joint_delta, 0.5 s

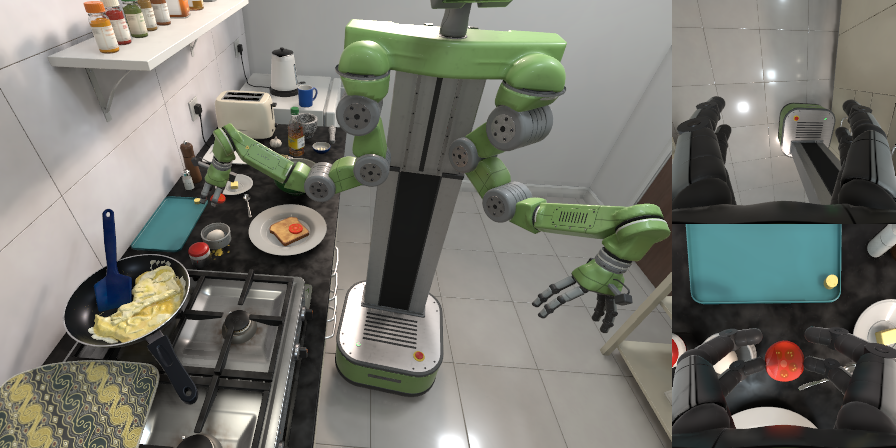R joints 89 -16 65 69 142 115 -136, 89 -687 107, 1 -40 -92, -99 -13 5, 42, tips 18 -29 130, 18 29 131, -18 29 131, -18 -29 131. L joints 41 -39 91 69 124 162 170, 379 371 151, 19 -16 -97, 7 -98 17, 126, tips 18 74 147, 18 -74 147, -18 -74 147, -18 74 147. Torso joints 668. Base. Camera 992 -84 848, -75 -14 -65, -20 98 2

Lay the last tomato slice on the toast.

R488246528713494503498501t500499500i500500500m500496498r500503499 L501500501498500501499500 B500500500
